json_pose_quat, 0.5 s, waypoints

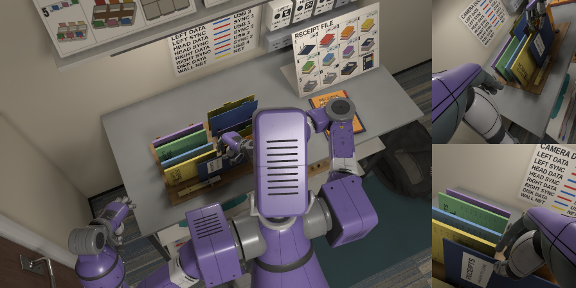R 434 48 179, 6 32 -95, 99 11 10, 13, tips 15 33 125, 24 61 125, 6 61 126, -10 40 66. L 240 420 301, 0 0 -100, -86 51 0, 96, tips 15 12 123, 21 -106 124, 4 -106 125, -13 -107 122. Base. Camera -161 211 1432, 45 -11 -89, -30 -95 -4
{"right": {"position": [0.434, 0.048, 0.179], "rotation": [0.084, -0.651, -0.741, -0.141], "gripper": 0.013, "thumb": [0.015, 0.033, 0.125], "index": [0.024, 0.061, 0.125], "middle": [0.006, 0.061, 0.126], "ring": [-0.010, 0.040, 0.066]}, "left": {"position": [0.240, 0.420, 0.301], "rotation": [0.000, -0.497, 0.868, -0.001], "gripper": 0.096, "thumb": [0.015, 0.012, 0.123], "index": [0.021, -0.106, 0.124], "middle": [0.004, -0.106, 0.125], "ring": [-0.013, -0.107, 0.122]}, "base": [0.000, 0.000, 0.000]}

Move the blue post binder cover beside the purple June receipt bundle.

{"right": {"position": [0.435, 0.046, 0.156], "thumb": [0.015, 0.032, 0.125], "index": [0.024, 0.061, 0.126]}}
